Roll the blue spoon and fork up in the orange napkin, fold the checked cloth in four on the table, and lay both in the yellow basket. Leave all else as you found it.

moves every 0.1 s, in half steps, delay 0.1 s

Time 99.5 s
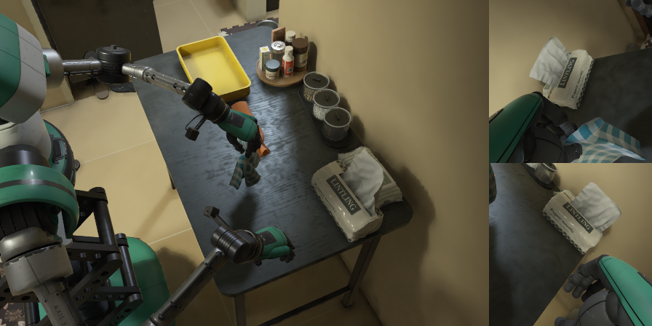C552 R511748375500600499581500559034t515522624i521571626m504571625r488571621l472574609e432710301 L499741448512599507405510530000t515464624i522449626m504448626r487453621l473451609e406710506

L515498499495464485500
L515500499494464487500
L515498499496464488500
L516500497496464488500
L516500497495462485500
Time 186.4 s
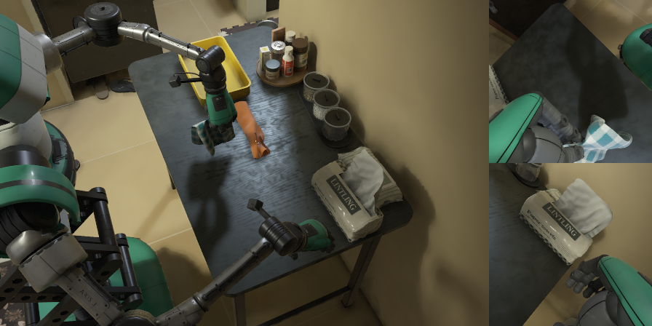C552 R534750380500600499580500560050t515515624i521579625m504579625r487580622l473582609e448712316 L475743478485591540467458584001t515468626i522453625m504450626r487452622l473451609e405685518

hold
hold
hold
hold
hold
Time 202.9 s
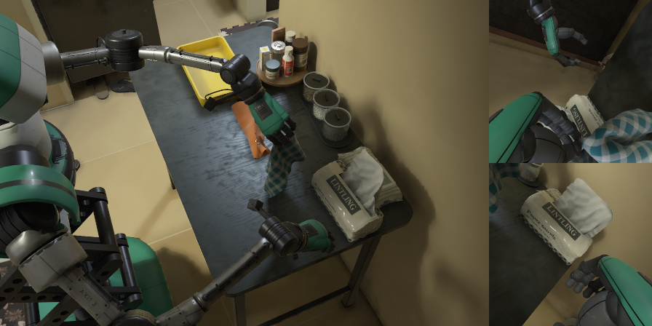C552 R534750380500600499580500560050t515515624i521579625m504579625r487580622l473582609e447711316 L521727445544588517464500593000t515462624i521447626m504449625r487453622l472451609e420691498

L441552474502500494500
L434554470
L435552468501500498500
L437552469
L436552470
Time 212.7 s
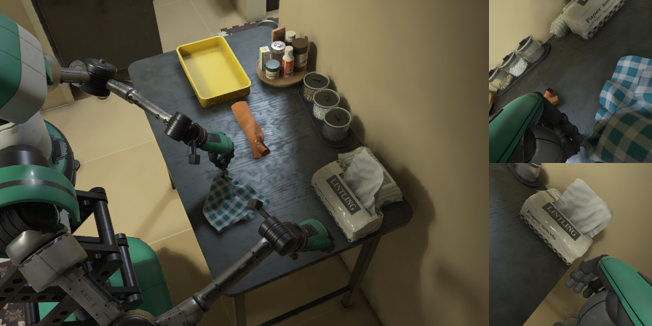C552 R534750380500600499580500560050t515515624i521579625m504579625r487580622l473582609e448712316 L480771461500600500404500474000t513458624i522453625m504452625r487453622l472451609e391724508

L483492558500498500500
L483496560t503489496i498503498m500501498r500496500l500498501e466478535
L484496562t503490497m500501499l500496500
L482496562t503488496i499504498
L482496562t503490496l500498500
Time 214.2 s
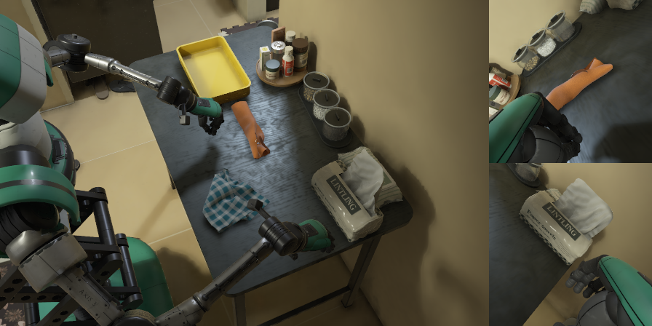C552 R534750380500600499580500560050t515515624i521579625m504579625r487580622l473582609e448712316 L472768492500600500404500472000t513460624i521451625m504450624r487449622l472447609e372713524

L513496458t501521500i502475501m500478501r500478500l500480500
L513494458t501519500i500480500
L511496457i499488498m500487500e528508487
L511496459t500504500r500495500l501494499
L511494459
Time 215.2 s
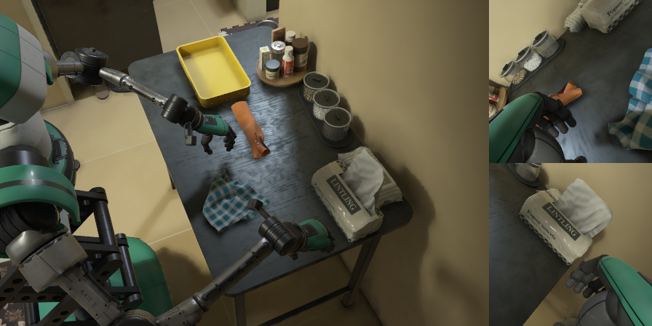C552 R534750380500600499580500560050t515515624i521579625m504579625r487580622l473582609e448712316 L478767472500600500404500472040t515481624i521425625m504426625r487425622l472423609e385719516

L511496459
L510496461
L507496475
hold
hold
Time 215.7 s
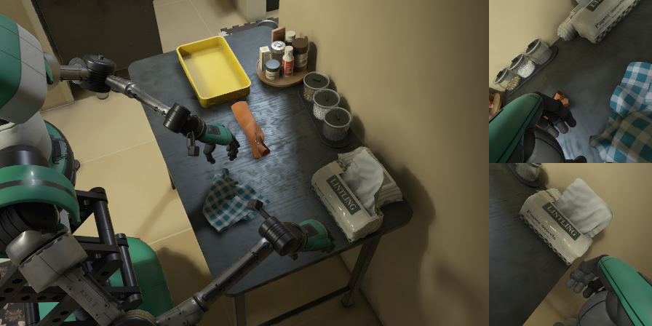C552 R534750380500600499580500560050t515515624i521579625m504579625r487580622l473582609e448712316 L480766462500600501404500472040t515481624i521425625m504426625r487425622l472423609e391722510

hold
L512510490500498500500
L523522478500496500500
L523530478
L514530486e512506485
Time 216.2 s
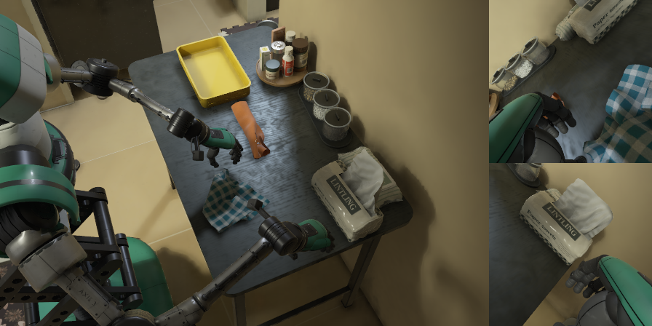C552 R534750380500600499580500560050t515515624i521579625m504579625r487580622l473582609e448712316 L483768459500600500404500471040t515481624i521425625m504426625r487425622l472423609e393723507

L504530489e505504491
L500528494
L497526497
L496522499
L496512499
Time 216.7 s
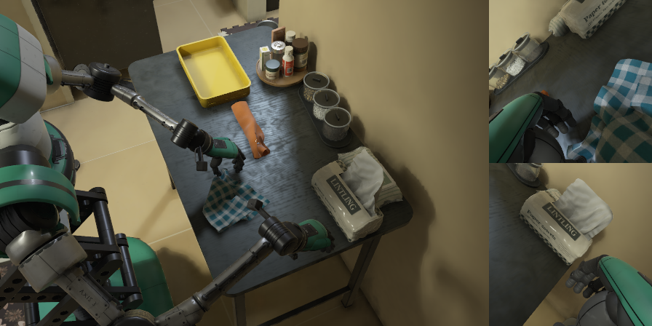C552 R534749380500600499580500560050t515515624i521579625m504579625r487580622l473582609e448712316 L484775458500600501404500470040t515481624i521425625m504426625r487425622l472423609e394725504

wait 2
Lt501501501
Lt501498501i500502500m500503500r500503500l500503500
L498502499t501496500i500504500m500505500r500505500l500505500
L494502498t500495500i500504500m500505500r500505500l500505500
L494502498t500495500i500504500m500505500r500506500l500505500
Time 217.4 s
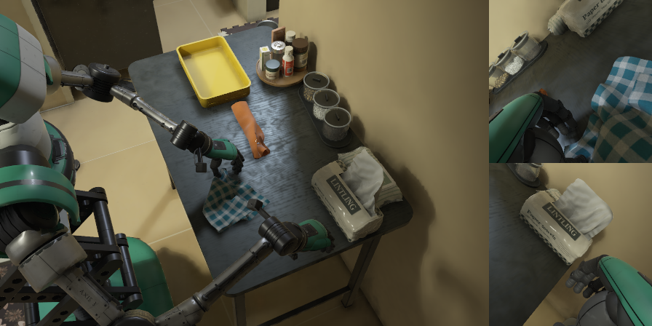C552 R534749380500600499580500560050t515515624i521579625m504579625r487580622l473582609e448712316 L484777457500600500404500470035t515479624i521428625m504429625r487429622l472427609e394725504

L494502498t501496500i500504500m500505500r500506500l500505500
L494502498t501496500i500504500m500505500r500506500l500505500
L494502500t501495500i500504500m500505500r500506500l500505500
L494502500t501496500i500504500m500505500r500506500l500505500
L494502500t501496500i500504500m500505500r500506500l500505500
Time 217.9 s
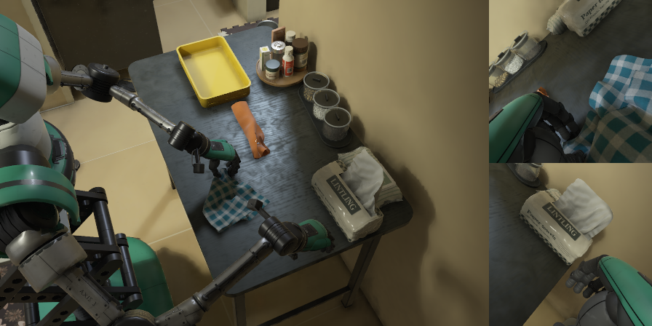C552 R534750380500600499580500560050t515515624i521579625m504579625r487580622l473582609e448712316 L482777457500600500404500471023t514473624i521433625m504436625r487437622l472433609e393726505

Lt500496500i500504500m500506500r500506500l500505500
L494502498t500496500i500504500m500506500r500506500l500505500
L494502498t500495500i500505500m500506500r500506500l500505500
L494502500t500495500i500505500m500506500r500506500l500505500
L494502500t501495500i500505500m500506500r500506500l501505500
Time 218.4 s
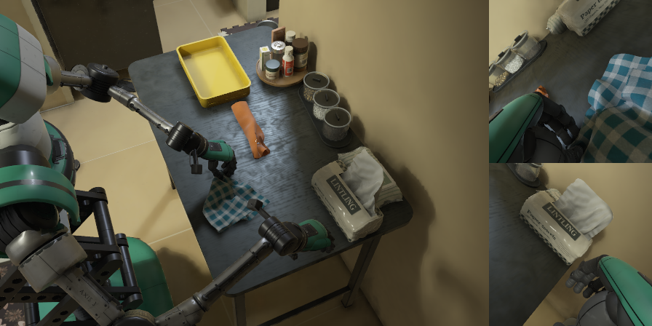C552 R534750380500600499580500560050t515515624i521579625m504579625r487580622l473582609e448712316 L481777456500600500404501471009t514466624i521440625m504445626r487447622l472442609e392726505

L494502500t501495500i500505500m500506500r500505500l501505500
L494502500t500495500i500505500m500506499l500505500
L494502498t500495500i500505500l500505500
L496502499t500494500i500506500l500504500
Lt500493499i500507499
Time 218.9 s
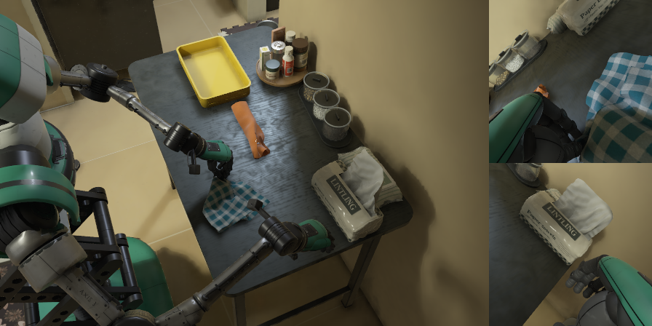C552 R534749380500600499580500560050t515515624i521579625m504579625r487580622l473582609e448712316 L479777456501600500404501470000t515462625i521445626m503451626r487453622l472449609e391726505

L498492506t500496499m501503499
L497484509t501490497i499506498m501505498
L498476512t501484495i498509497m501506497
L498474512t501480493i498510496m501507496
L498472512
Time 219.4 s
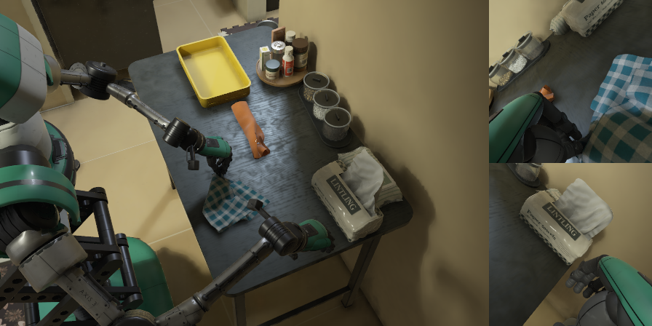C552 R534750380500600499580500560050t515515624i521579625m504579625r487580622l473582609e448712316 L479773458500600500404501470000t515461626i521447626m503451627r487453622l472451609e391725507

L498474510
L500484506
hold
hold
L498498529
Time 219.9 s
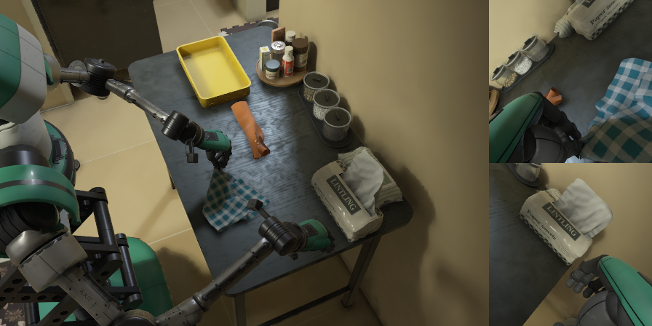C552 R534750380500600499580500560050t515515624i521579625m504579625r487580622l473582609e448712316 L479769459500600500404501471000t515460625i521447626m504450627r487453622l472451609e390724508

L498496559e478480532
L497498573e471474538
L497498573
L495498573500502500500
L495498573
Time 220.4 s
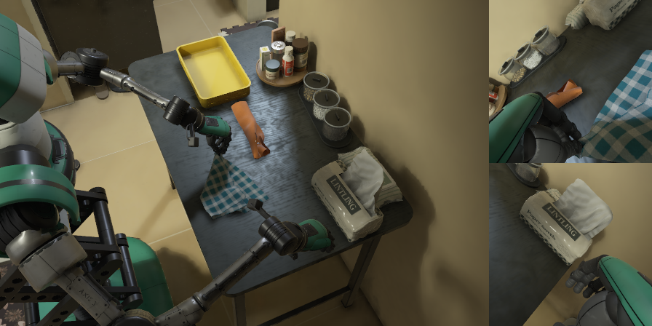C552 R534749380500600499580500560050t515515624i521579625m504579625r487580622l473582609e448711316 L479769475500600500404500471000t515460625i521447626m504450627r487453622l472451609e385719515

L496498571
L496496571
L496496571
L497496567500502500500
L497498544
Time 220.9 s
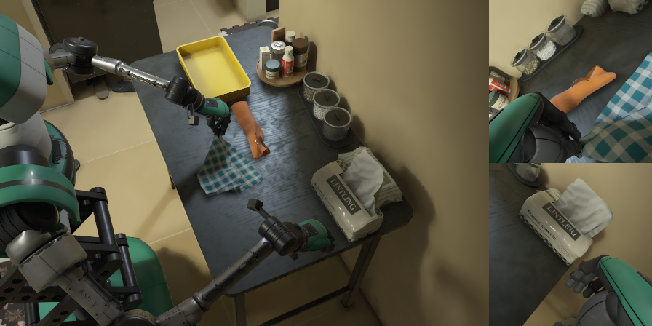C552 R534750380500600499580500560050t515515624i521579625m504579625r487580622l473582609e448712316 L478768493500600500404500471000t515460625i521447626m504450627r487453622l472451609e377714522

hold
hold
hold
hold
L507476475501500496500
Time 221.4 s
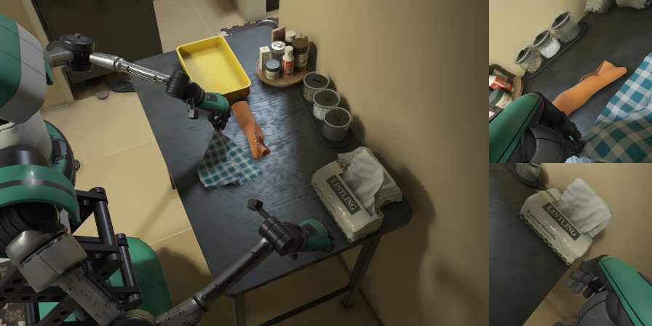C552 R534750380500600499580500560050t515515624i521579625m504579625r487580622l473582609e448712316 L478768497500600500404500472000t515460625i521447626m504450627r487453622l472451609e375713523

L514452450503500491500
L517438436503500486500e526500492
L517438436502500488500e531498490
L519438437504500489500e536502488
L517440436504500489500e538504482
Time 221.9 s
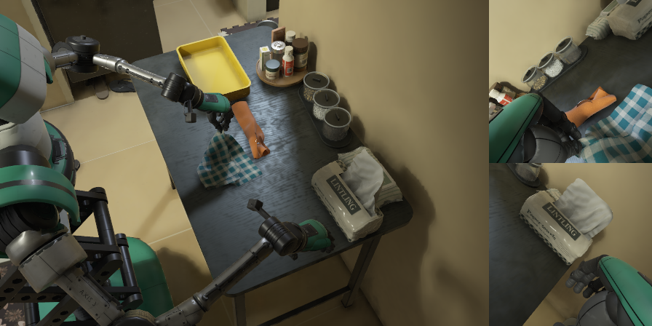C552 R534749380500600499580500560050t515515624i521579625m504579625r487580622l473582609e448712316 L481755484509600502404509472000t515460625i521447626m504450627r487453622l472451609e380713522

L517442436504500489500
L517438436502500488500
L517440436502500488500
L519444437504500489500
L522446434504502489500
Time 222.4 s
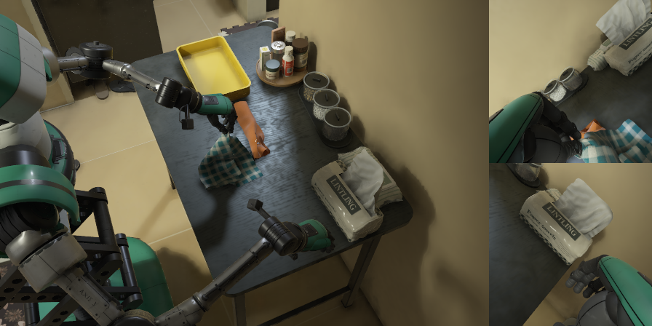C552 R534750380500600499580500560050t515515624i521579625m504579625r487580622l473582609e448711316 L486740467519598506406520472000t515460625i521447626m504450627r487453622l472451609e390714516

L523448432503502486500
L523448432503502486500e551492465
L521450431504502489500e552488462
L521450431504504489500e551486459
L523450432502504488500e550486456
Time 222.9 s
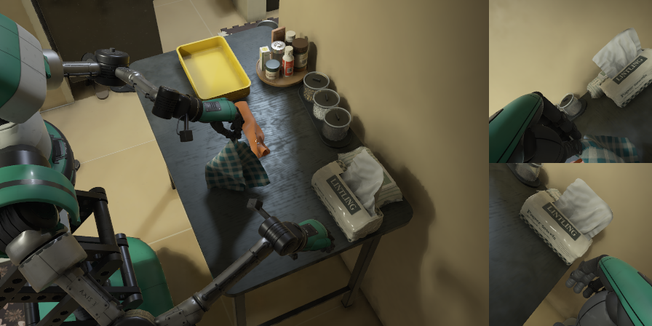C552 R534749380500600499580500560050t515515624i521579625m504579625r487580622l473582609e448711316 L492727450530595509408531475000t515460625i521447626m504450627r487453622l472451609e404713506

L523450432503504486500
L523450432503502486500
L521450431502502488500
L519458435502502488500
L516478450503502492500
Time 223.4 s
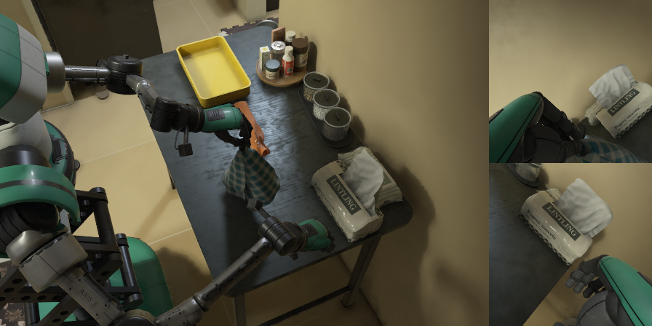C552 R534750380500600499580500560050t515515624i521579625m504579625r487580622l473582609e448712316 L498714432541591510412542478000t515460625i521447626m504450627r487453622l472451609e416709494

L510500472
L498526506499500502500e493506508
L485546535498500506500e473516535
L476556555497500508500e459524549
L474556561497500508500e453526553
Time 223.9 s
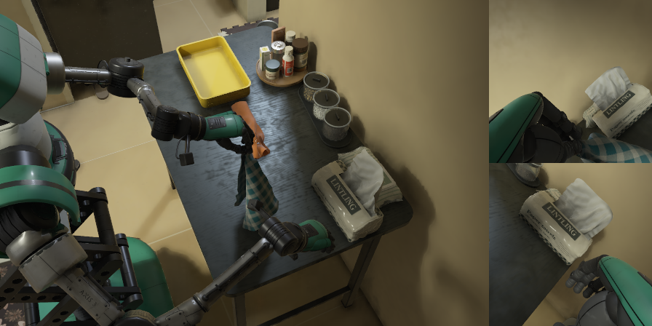C552 R534750380500600499580500560050t515515624i521579625m504579625r487580622l473582609e448712316 L499717430541591510412542479000t515460625i521447626m504450627r487453622l472451609e417709491

L473556563497500508500e451522552
L474556561497500509500
L476556561498498512500
L475556563498498512500
L475556563498498512500
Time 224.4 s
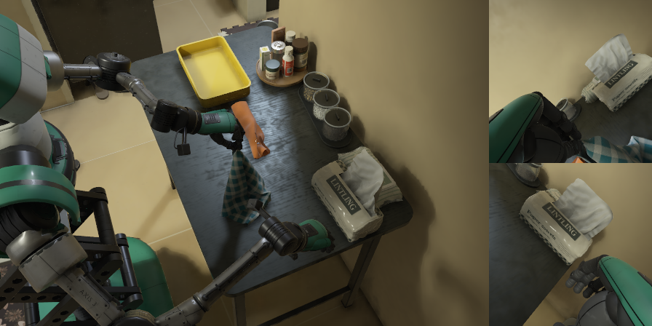C552 R534750380500600499580500560050t515515624i521579625m504579625r487580622l473582609e448712316 L491734447532594508409533477000t515460625i521447626m504450627r487453622l472451609e405715504

L473556563497498514500
L474556561497496514500e453498536
L476556561498496512500
L476554559497498514500
L477550558495498513500
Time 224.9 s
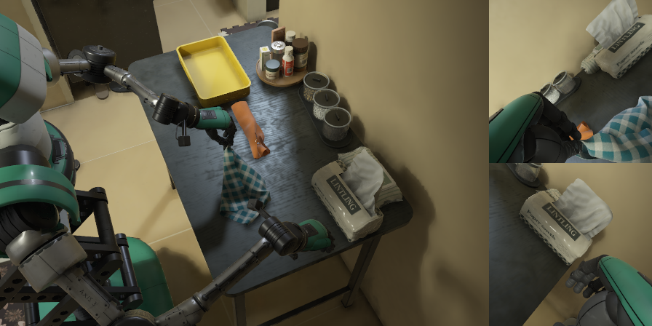C552 R534749380500600499580500560050t515515624i521579625m504579625r487580622l473582609e448711316 L485749463521597506406522474000t515460625i521447626m504450627r487453622l472451609e392716514

L478546556495498515500
L478544556495498515500
L480544556496500516500
L478544556496500516500e472486519
L478544554496498516500e474484518
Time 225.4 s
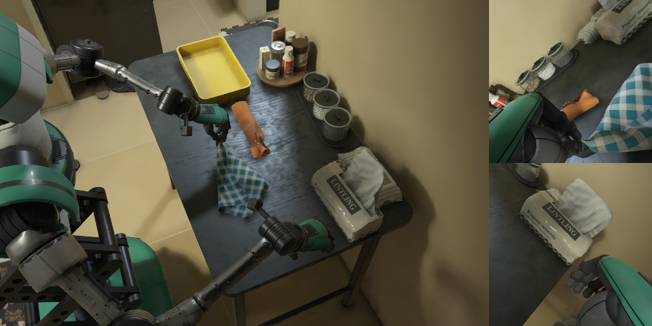C552 R534750380500600499580500560050t515515624i521579625m504579625r487580622l473582609e448712316 L479761478508600502404508473000t515460625i521447626m504450627r487453622l472451609e382715520

L480540550495498513500
L488526532
L495510513499500504500
hold
hold
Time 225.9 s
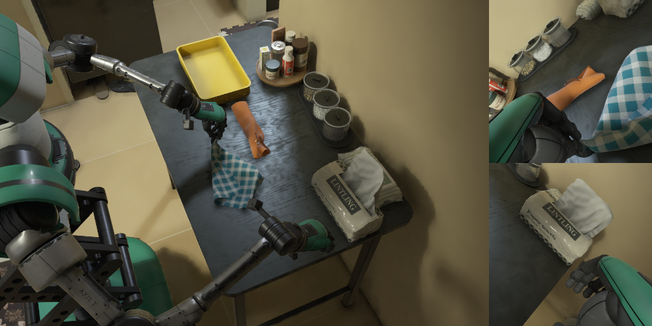C552 R534750380500600499580500560050t515515624i521579625m504579625r487580622l473582609e447711316 L475768486500600500404500472000t515460625i521447626m504450627r487453622l472451609e377713523

hold
hold
R471506534501502498500t500505500i500495500m500495500r500495500l500495500 L498498499500512500500
R442512566 L499498502500522500500
R424514585500504500500t500502500i500500501m499500500 L499500504500526500500
R427514584t500506500i500498500m499500500 L499500504500528500500
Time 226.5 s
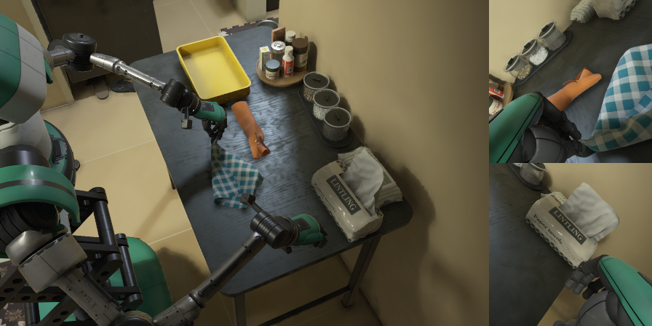C552 R528751386501600500581499559043t515518624i521576625m504576625r487576622l473578609e446713316 L475768486500600500402500479000t515460625i521447626m504450627r487453622l472451609e377712523

R427516584499504502500t500501500m500499500 L499500502500528500500
R427516584500504500500t500502500m500498500 L500498500500526500500
R429514583502504501500t500498500 L500498500500516500500
R432516582502504501500
R441520574500504500500
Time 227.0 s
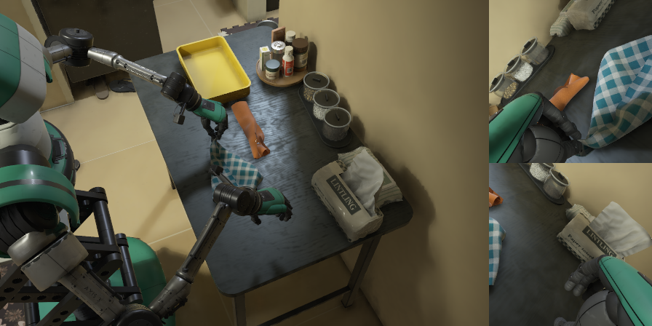C552 R512754406501600499583499556039t515521624i521574625m504575625r487575622l473577609e446721323 L475768487500600500400500500000t515460625i521447626m504450627r487453622l472451609e375709525

R451524565500504500500
R457524559500504500500e500524540
R460526558500504500500e500522540
R462526558501504498500
R464526559501504498500
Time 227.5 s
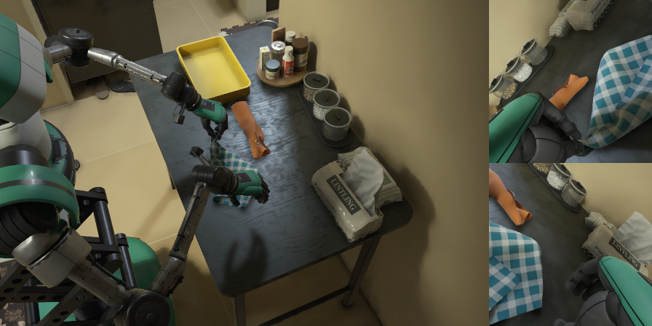C552 R498760424501600500585499553040t515519624i521574625m504575625r487575622l473577609e445728334 L475768487500600500400500501000t515460625i521447626m504450627r487453622l472451609e375709525

R462526558501506498500
R463524555
R476514536
hold
hold
